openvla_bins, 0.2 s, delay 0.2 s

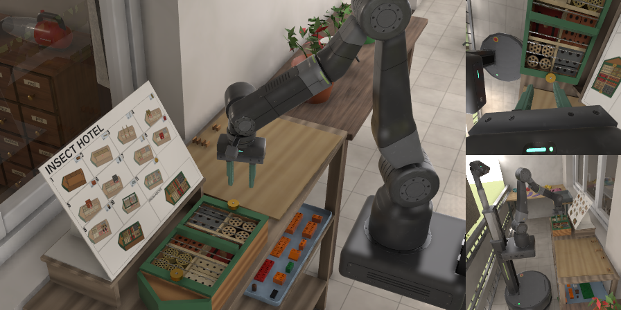R 20 63 1598, 0 82 58, -98 -10 15, 40. Base. Camera 1995, 0 -82 -58

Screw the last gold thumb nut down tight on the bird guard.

132 124 122 128 128 128 185 128 128 128
